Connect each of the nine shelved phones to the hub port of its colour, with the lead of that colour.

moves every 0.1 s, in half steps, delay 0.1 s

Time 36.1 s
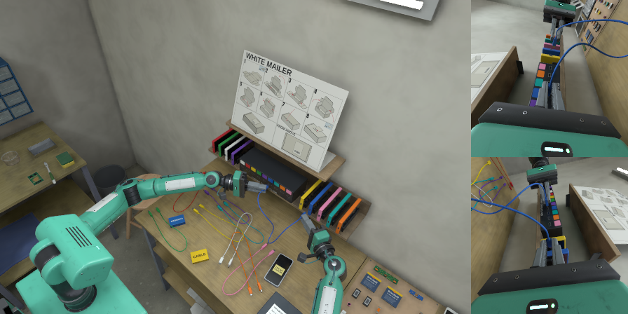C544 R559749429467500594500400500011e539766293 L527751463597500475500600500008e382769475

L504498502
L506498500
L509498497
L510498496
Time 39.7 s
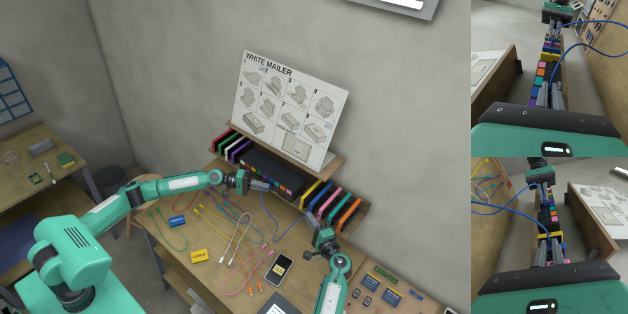C544 R563748430466499594500400499011e539766298 L530751465596501473499600500008e386770473

R494500508
hold
hold
hold
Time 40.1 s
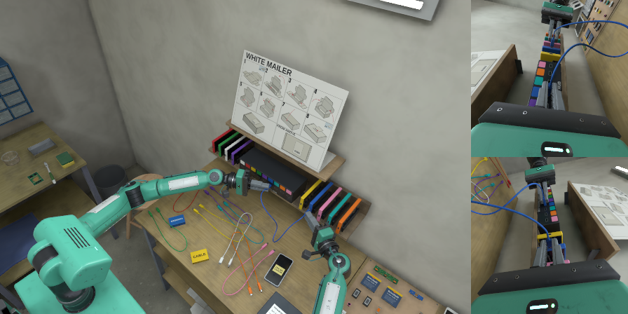C544 R562748431466499594500400499011e539766298 L530751465596501473499600500008e386770473

R501500504
R508500506
R514500512
R519500518
R514500517
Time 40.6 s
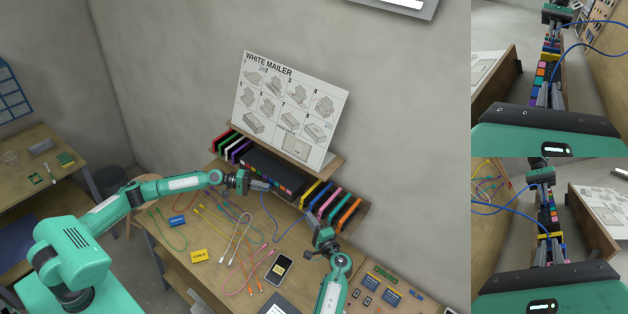C544 R563748431465500593500400500011e539766300 L530751465596501473499600500008e386770473

hold
R507500510
R507500507
L508498512
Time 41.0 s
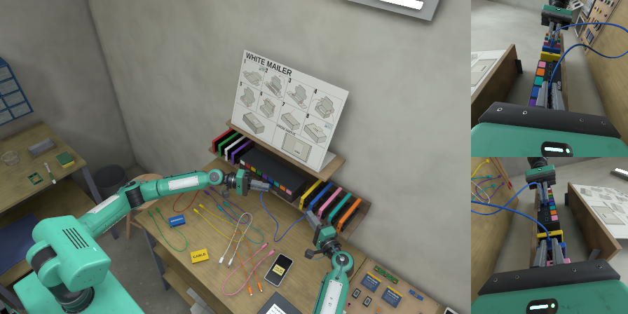C544 R564748431464500593500400500011e539766301 L530751465596501473499600500008e386770473

R507500507
hold
hold
R500500503500500500500 L500500503500500500500
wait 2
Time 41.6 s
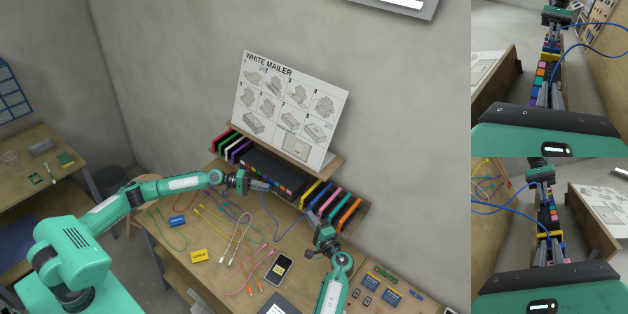C544 R564748431464499593500400499011e539766301 L530751465596501473499600500008e386770473

R500500503
R497498500500500500500 L497498500500500500500
hold
hold
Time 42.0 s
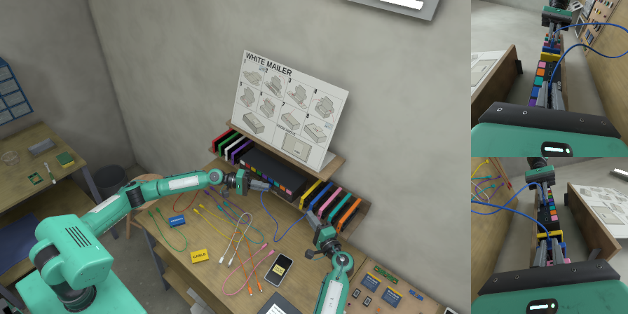C544 R564748431463499593500400499011e539766300 L530751465596500472500600500008e386770473

hold
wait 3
L496498498
R497498500500500500510 L497498500500500500510
R500498503500502500508 L501498504500498500508
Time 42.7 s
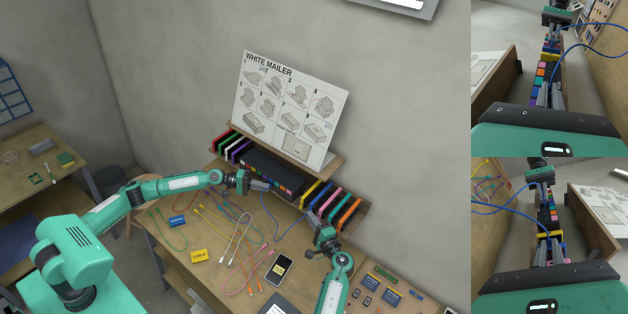C544 R564748431464499593500400499012e539766300 L530751465596501473500600500009e386770473

R504498504499504499500 L505498509500496500500
R503498503499504499500 L504496507501496499500
hold
L497498497
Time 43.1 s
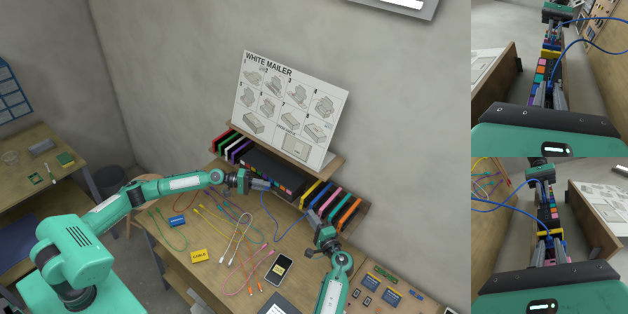C544 R565748432466500594500400500019e539766300 L531751466597500475500600501016e387769473

R496498498 L496498496
R495498494 L492498497
R496496487 L487498498
R499496479 L475498499
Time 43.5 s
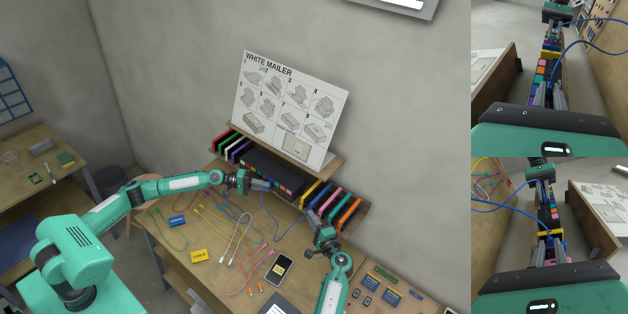C544 R564748431466500594500400500019e539766299 L530751466597500475500600501016e386769473

R502498468 L462496500
R499494452 L449492496
R492486439 L438486490
R478478433 L428478480499500501500
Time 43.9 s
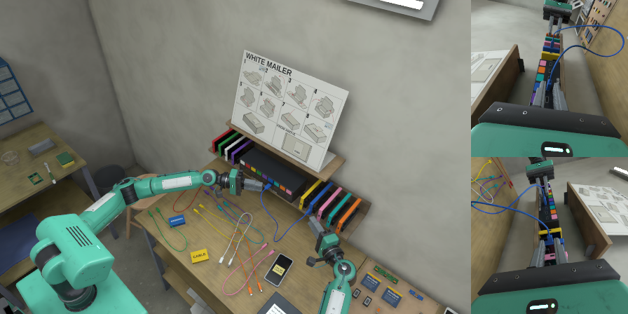C544 R565747423466500594500400500019e539766292 L521751465597500475500600501016e378769476

R465472434499500501523 L424470470497500503500e428448529
R450476453494500505500 L427470470494500505500e433432528
R438488478490498507500 L431472480488502511500e439426522
R427504514486498511500 L441480496481502518500e446434515
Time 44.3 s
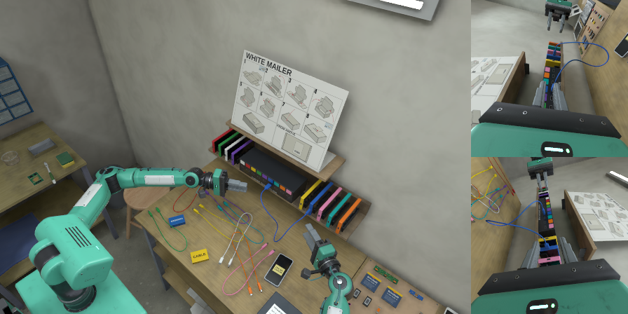C544 R556743411466502594503400503042e538762277 L506745460597503475497600497016e362756483

R420516540481500515500 L447484508477500522500e453452509
R414524554477500516500 L451488516475500523500e462470503
R412524558477500516500 L453486517474502525500e463474502
R411524560477500516500e517466550 L453486517472502526500e467478500
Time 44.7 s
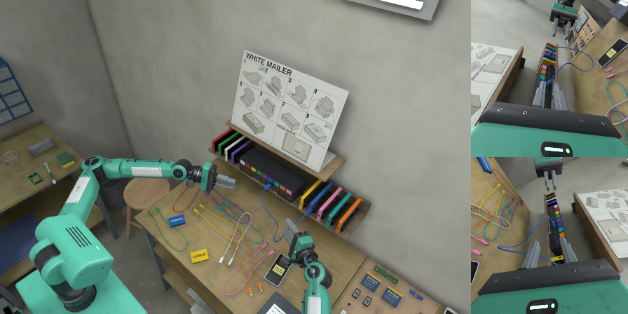C544 R539747420466513593514403518042e539757278 L494741462595514474480596479016e350744485

R413526560477500516500e517460558 L453488517472500526500
R413526560477500516500e515456566 L453486517474500525500
R412526558478500518500e512456571 L453488517474500525535
R414526557478500518500 L454488519474500525500
